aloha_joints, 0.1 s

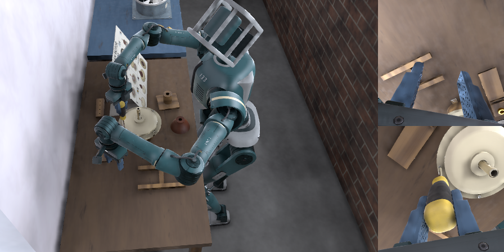R joints 106 -5 -92 65 -74 93 -74, 463 98 263, 0 1 -100, -57 -82 -1, 29. L joints 111 66 -96 92 -80 103 81, 455 391 281, 0 -1 -100, 81 -58 1, 46. Torso joints 349. Base. Camera 221 1126 1371, -3 -64 -76, -100 1 3
[1.944, 1.150, -1.671, 1.598, -1.404, 1.803, 1.413, 0.42, 1.843, -0.095, -1.601, 1.131, -1.297, 1.624, -1.300, 0.26, 0.349, 0.000, 0.000, 0.000]

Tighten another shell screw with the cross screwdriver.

[1.944, 1.148, -1.671, 1.595, -1.404, 1.803, 1.412, 0.42, 1.855, -0.106, -1.633, 1.116, -1.269, 1.603, -0.817, 0.00, 0.349, 0.000, 0.000, 0.000]
